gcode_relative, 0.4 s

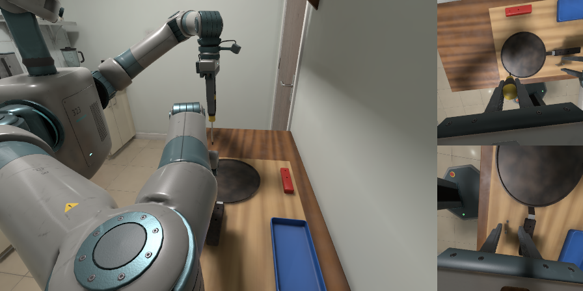R 435 -188 77, 0 0 -100, 96 -26 0, 46. L 510 80 265, 0 0 -100, -24 -97 0, 29. Base. Camera 455 -623 505, 9 87 -49, 99 -12 -2

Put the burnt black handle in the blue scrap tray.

T1 G91 G1 X26.8 Y-51.6 Z4.5 A0.1 B-0.1 C0.0 S46.4
T2 G91 G1 X0.0 Y0.0 Z0.0 A0.0 B0.0 C0.0 S0.1
